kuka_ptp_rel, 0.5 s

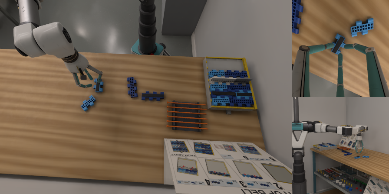R joints 97 131 -94 95 -93 90 -71, 115 -700 72, 1 1 -100, -82 -57 -1, 33, tips 0 -29 199, 17 10 200, -17 9 200. Torso joints 349. Base. Camera 511 -807 682, -19 28 -94, 84 54 0

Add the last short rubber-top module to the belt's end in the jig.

PTP_REL {A1 0.35, A2 0.01, A3 -1.03, A4 -0.29, A5 -0.14, A6 -0.63, A7 -0.13}
GRIP(32.8)
SET_torso({t1 -2.0})
